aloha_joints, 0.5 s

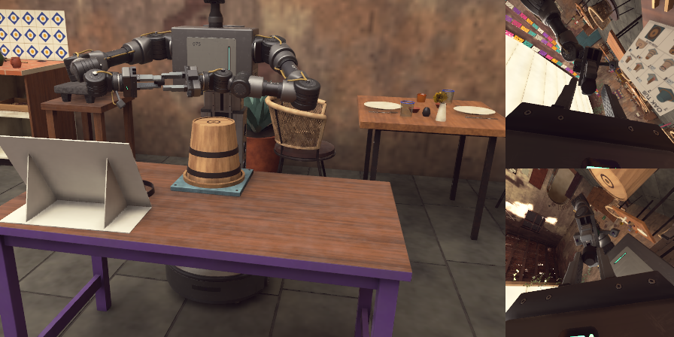R joints 76 39 -73 84 -37 68 7, 520 -100 1120, -43 90 0, -58 -27 -77, 26. L joints 68 30 -80 123 -1 -27 111, 508 -75 1119, 43 -90 0, 70 33 -64, 46. Torso joints 720. Base. Camera 2126 506 1380, -93 -15 -33, -16 99 2
[1.178, 0.516, -1.393, 2.145, -0.015, -0.472, 1.929, 0.42, 1.328, 0.681, -1.279, 1.469, -0.649, 1.185, 0.128, 0.24, 0.720, 0.000, 0.000, 0.000]

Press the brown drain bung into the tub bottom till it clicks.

[1.174, 0.486, -1.390, 2.119, -0.010, -0.473, 1.921, 0.06, 1.328, 0.682, -1.279, 1.468, -0.649, 1.186, 0.128, 0.00, 0.720, 0.000, 0.000, 0.000]
